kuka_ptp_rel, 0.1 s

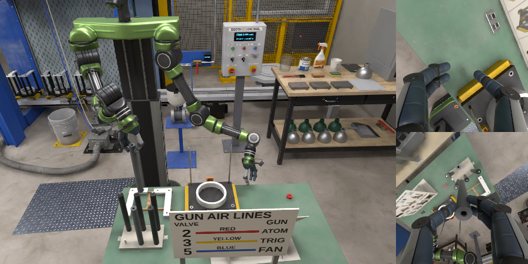R joints -25 58 77 22 -100 156, 678 110 556, 0 -1 -100, -51 -86 1, 17, tips 0 -17 144, 12 16 146, -12 17 146. L joints 66 23 59 54 -84 64, 425 674 106, 32 9 -94, 77 -61 20, 43, tips 0 31 145, 12 -30 146, -12 -30 146. Torso joints 748. Base. Camera 1551 358 1221, -83 1 -56, 3 100 -2

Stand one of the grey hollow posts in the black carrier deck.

R: PTP_REL {A1 -1.93, A2 0.34, A3 0.13, A4 -0.04, A5 -0.04, A6 0.51}
R: GRIP(2.0)
L: PTP_REL {A1 -0.01, A2 -0.03, A3 0.06, A4 -0.01, A5 -0.01, A6 0.03}
L: GRIP(43.6)
